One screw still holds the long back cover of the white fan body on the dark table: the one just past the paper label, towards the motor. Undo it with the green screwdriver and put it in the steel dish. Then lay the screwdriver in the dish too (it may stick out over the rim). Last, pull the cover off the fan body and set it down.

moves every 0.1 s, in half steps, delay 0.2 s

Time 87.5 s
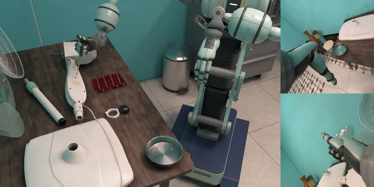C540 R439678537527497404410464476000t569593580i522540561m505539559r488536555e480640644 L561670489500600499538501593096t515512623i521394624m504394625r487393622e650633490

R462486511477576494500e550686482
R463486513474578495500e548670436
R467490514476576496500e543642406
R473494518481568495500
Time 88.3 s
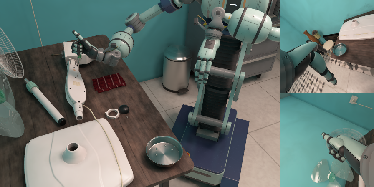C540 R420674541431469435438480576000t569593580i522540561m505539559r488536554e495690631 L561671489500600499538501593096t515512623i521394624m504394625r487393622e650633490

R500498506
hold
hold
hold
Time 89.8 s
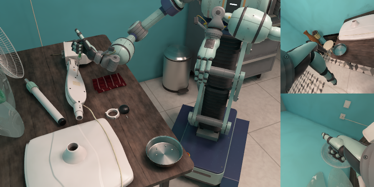C540 R418673547417463459461486591000t569593580i522540561m505539559r488536554e498696619 L561670490500600499538501593096t515512623i521394624m504394625r487393622e650633490

R493498535479566492500e509454354
R499500535483558493500e513444365
R503504530487548495500
R505506522491534496500
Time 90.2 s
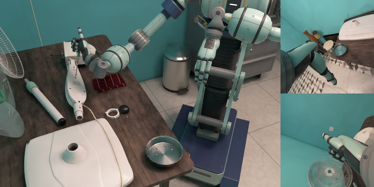C540 R414672556408464513513502599000t569593580i522540561m505539559r488536554e500692592 L561671489500600499538501593096t515512623i521394624m504394625r487393622e650633490

R506500516494516498500
R506498510
hold
hold
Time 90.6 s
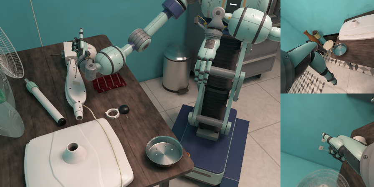C540 R414674560413468538538508592000t569593580i522540561m505539559r488536554e500684579 L561671489500600499538501593096t515512623i521394624m504394625r487393622e650633490

hold
hold
hold
hold
R507496506
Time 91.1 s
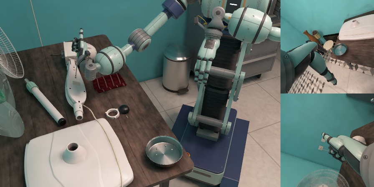C540 R414674560413468538538508592000t569593580i522540561m505539559r488536554e500684578 L561671489500600499538501593096t515512623i521394624m504394625r487393622e650633490

hold
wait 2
R506500510
R505504512
R506504510
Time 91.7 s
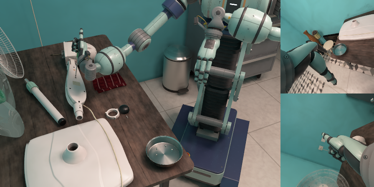C540 R414674560413468538538508592000t569593580i522540561m505539559r488536554e500683578 L561671489500600499538501593096t515512623i521394624m504394625r487393622e650633490

R504502507
hold
hold
hold
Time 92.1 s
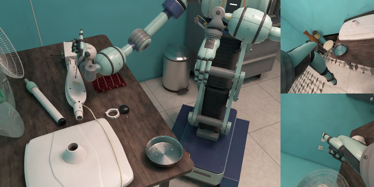C540 R413675560413468538538508592000t569593580i522540561m505539559r488536554e500683578 L561671489500600499538501593096t515512623i521394624m504394625r487393622e650633490

R506500510
R506502510
R504502509
R504500507
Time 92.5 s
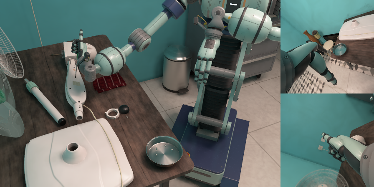C540 R413676560413468538538508592000t569593580i522540561m505539559r488536554e500683577 L561671489500600499538501593096t515512623i521394624m504394625r487393622e650633490

R506500508500502500500
R506502510
hold
hold
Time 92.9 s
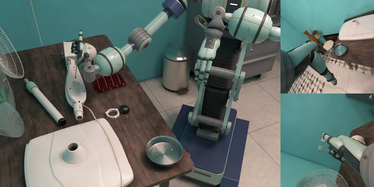C540 R413676560413468539538508592000t569593580i522540561m505539559r488536554e500681576 L562670490500600499538501593096t515512623i521394624m504394625r487393622e650633490

hold
hold
R510498511
R512494509
R512492509499500502500
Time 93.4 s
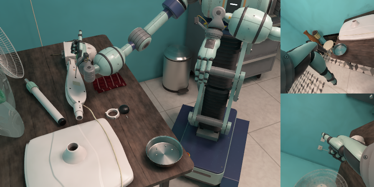C540 R412677560413469539538508592000t569593580i522540561m505539559r488536554e500681575 L562670490500600499538501593096t515512623i521394624m504394625r487393622e650633490

R512490509
R510490511
R508494510
R506498508499500502500
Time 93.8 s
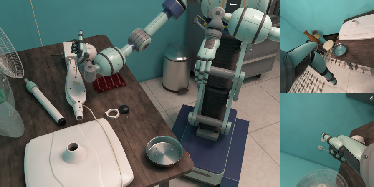C540 R413676560413469538538508592000t569593580i522540561m505539559r488536554e501683577 L561671489500600499538501593096t515512623i521394624m504394625r487393622e650633490

hold
R506498508
hold
R508496510
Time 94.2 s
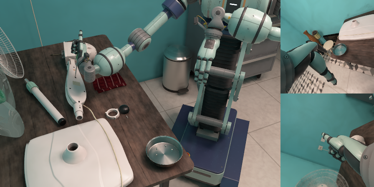C540 R413676560413468538538508592000t569593580i522540561m505539559r488536554e500682576 L561671489500600499538501593096t515512623i521394624m504394625r487393622e650633490

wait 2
R508498510
R508500510
R508500510
R506502510
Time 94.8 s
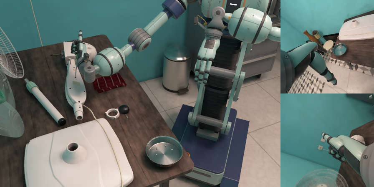C540 R412677560413468538538508592000t569593580i522540561m505539559r488536554e500682576 L561671489500600499538501593096t515512623i521394624m504394625r487393622e650633490

R505502503501490502500
R505504497505480503500
R504504493507470506500
R504504486511460507500
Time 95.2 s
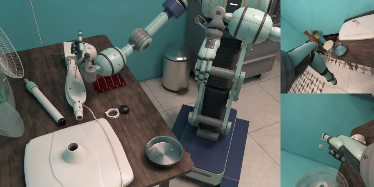C540 R412677559411468533533507594000t569593580i522540561m505539559r488536554e501683577 L562670489500600499538501593096t515512623i521394624m504394625r487393622e650633490

R505504481513452507500
R508504477514448508500e505534569
R510506476516442510500e496526578
R515506475516440510500e495516581
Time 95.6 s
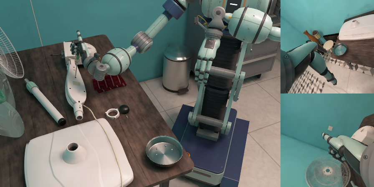C540 R412676553407464502502500600000t569593580i522540561m505539559r488536554e503695591 L562670490500600499538501593096t515512623i521394624m504394625r487393622e650633490

R519508476516440508500e491504580
R518510478516440508500e485490579
R518510478517440507500
R522512481517440505500
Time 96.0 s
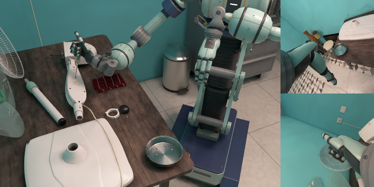C540 R416676545418461458460486591000t569593580i522540561m505539559r488536554e501699613 L561670490500600499538501593096t515512623i521394624m504394625r487393622e650633490

R523512483517440505500
R524514488517438505500
R527514493517440505500e466434551
R528514495517440505500e465426538
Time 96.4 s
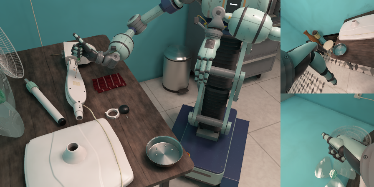C540 R422677539446468422427472562000t569593580i522540561m505539559r488536554e496691634 L561670490500600499538501593096t515512623i521394624m504394625r487393622e650633490

R527514499515440504500e469426525
R528514505518440503500
R529514510518440503500
R529512514516438502500
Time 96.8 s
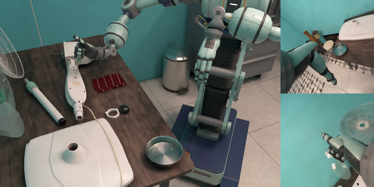C540 R430680536486479403409463521000t569593580i522540561m505539559r488536554e488672646 L561670490500600499538501593096t515512623i521394624m504394625r487393622e650633490

R529512516516438502500
R530512520517438505500
R529512524518438503500
R526510526518440503500r500504494
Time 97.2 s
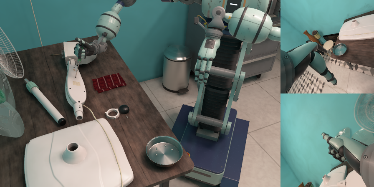C540 R438682537530493405411461475000t569593580i522540561m505539559r488536554e483654646 L562670490500600499538501593096t515512623i521394624m504394625r487393622e650633490

R524510527518440503500
R523510529518438503500
R523512531517440505500
R519510530517444505500
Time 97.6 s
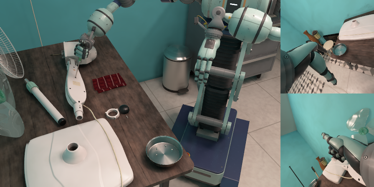C540 R444685541568507427433465435000t569593580i522540561m505539559r488536554e481654643 L561670490500600499538501593096t515512623i521394624m504394625r487393622e650633490

R517510529517448505500
R514508524514454502500
R513508520512464501500
R514506516510472501500
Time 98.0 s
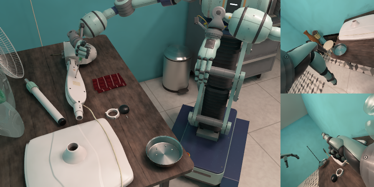C540 R448687548590517459464473411000t569593580i522540561m505539559r488536554e480662630 L562670490500600499538501593096t515512623i521394624m504394625r487393622e650633490

hold
R511502507
hold
hold
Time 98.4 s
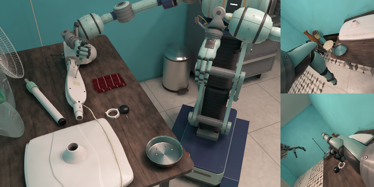C540 R448687550594520474478478405000t569593580i522540561m505539559r488536554e480664616 L562670489500600499538501593096t515512623i521394624m504394625r487393622e650633490

R511496505
R512490503
R511482505
R515478506498502499500
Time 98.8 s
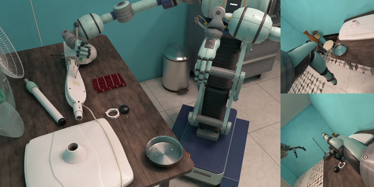C540 R448687550595519474478478405000t569593580i522540561m505538559r488536554e480664616 L561671489500600499538501593096t515512623i521394624m504394625r487393622e650633490

R513482499494516498500
R506486491490532499500
R499488487486542498500e502476563
R493490486483550495500
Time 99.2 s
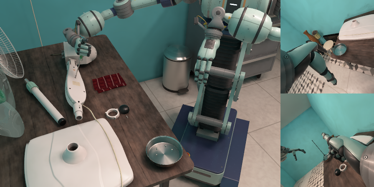C540 R449684549593517467471476407000t569593580i522540561m505538559r488536554e479662624 L561671489500600499538501593096t515512623i521394624m504394625r487393622e650633490

R490492483483556495500
R489490480483556495500
R488488484483556495500
R484488490480556497500
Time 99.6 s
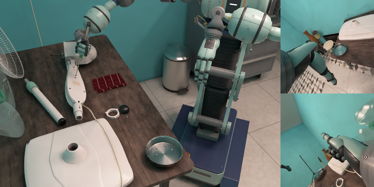C540 R446682543574509433439467428000t569593580i522540561m505538559r488536554e480652640 L561671489500600499538501593096t515512623i521394624m504394625r487393622e650633490

R481488493480558497500e505514512
R482488491481558495500e509536513
R474488497479568494500e519574524
R468486504479572494500e537630531
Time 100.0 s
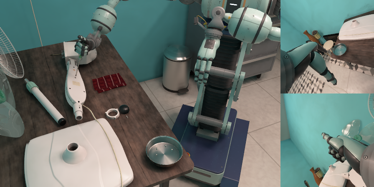C540 R441679538542496409416461463000t569593580i522540561m505538559r488536554e480645644 L561671489500600499538501593096t515512623i521394624m504394625r487393622e650633490

R465488507477574494500e552666516
R464482509474576495500e555670473
R464484509474580495500e551660431
R463486515472588495500e552646390
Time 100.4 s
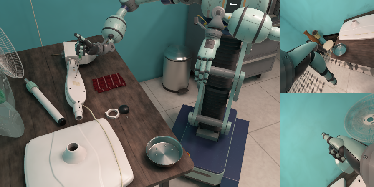C540 R431676537489479403408464518000t569593580i522540561m505538559r488536554e487664650 L561670490500600499538501593096t515512623i521394624m504394625r487393622e650633490

R462488527470598494500e552628348
R463488538469604492500e548592318
R470492544470604490500e538550301
R478494544473594491500e523506310
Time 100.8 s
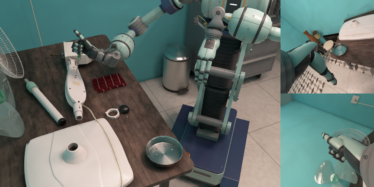C540 R420673543431463438442479578000t569593580i522540561m505538559r488536554e498693633 L561671489500600499538501593096t515512623i521394624m504394625r487393622e650633490

R487496540477580492500e510474335
R494496538481568495500
R496498540483562495500
R501500535485554494500
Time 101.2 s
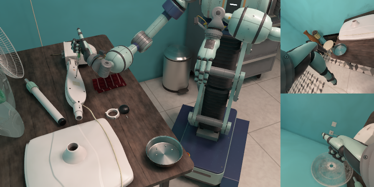C540 R414673553407463501501499600000t569593580i522540561m505538559r488536554e503698599 L561671489500600499538501593096t515512623i521394624m504394625r487393622e650633490

R505500528489542495500
R504502518493524496500
R501504513
R501506511
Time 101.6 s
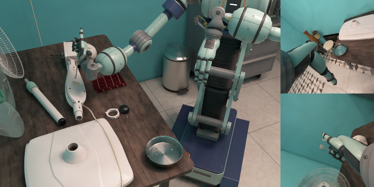C540 R414674560413468537537508593000t569593580i522540561m505538559r488536554e502686579 L561671489500600499538501593096t515512623i521394624m504394625r487393622e650633490

R504506509500500500500
R504502507
R506498508
hold
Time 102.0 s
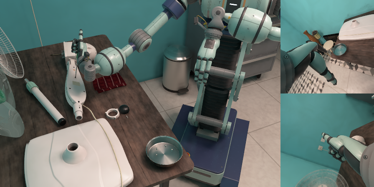C540 R413676560413468539538508592000t569593580i522540561m505538559r488536554e501683576 L561670490500600499538501593096t515512623i521394624m504394625r487393622e650633490

hold
R505496512
R505496512
hold
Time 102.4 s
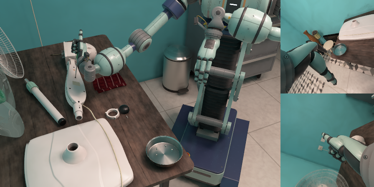C540 R413676560413468539538508592000t569593580i522540561m505538559r488536554e501683576 L561671489500600499538501593096t515512623i521394624m504394625r487393622e650633490

R508496510
hold
R506498510
hold
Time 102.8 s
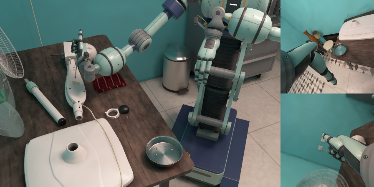C540 R413676560413468539538508592000t569593580i522540561m505538559r488536554e501683576 L561671489500600499538501593096t515512623i521394624m504394625r487393622e650633490

R506498508
hold
R508498508
hold
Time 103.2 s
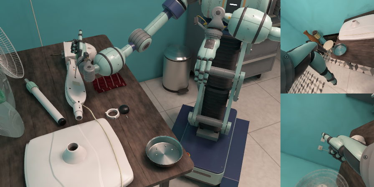C540 R412676560413468539538508592000t569593580i522540561m505538559r488536554e501682576 L561671489500600499538501593096t515512623i521394624m504394625r487393622e650633490

hold
R508496508
hold
hold
R508496508
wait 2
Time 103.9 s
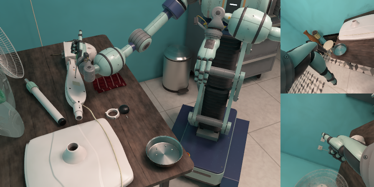C540 R412677560413469539538508592000t569593580i522540561m505538559r488536554e501682576 L561671489500600499538501593096t515512623i521394624m504394625r487393622e650633490

hold
R508498508
R508500510
R508500510
R506502510
